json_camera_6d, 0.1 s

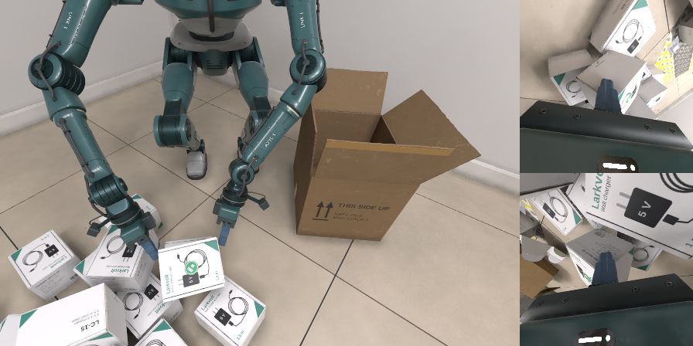R -280 216 666, 32 84 44, -42 -29 86, 0. L -105 190 705, -27 93 25, -7 24 -97, 0. Camera 860, 4 -72 -70
{"right": {"position": [-0.280, 0.216, 0.666], "rotation": [-0.851, 0.458, -0.257, -0.417, -0.292, 0.860], "gripper": 0.000}, "left": {"position": [-0.105, 0.190, 0.705], "rotation": [0.960, 0.281, 0.000, -0.070, 0.240, -0.968], "gripper": 0.000}}

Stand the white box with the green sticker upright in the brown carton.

{"right": {"position": [-0.270, 0.195, 0.657], "rotation": [-0.841, 0.479, -0.253, -0.421, -0.285, 0.861], "gripper": 0.000}, "left": {"position": [-0.114, 0.170, 0.692], "rotation": [0.956, 0.294, 0.012, -0.060, 0.237, -0.970], "gripper": 0.000}}
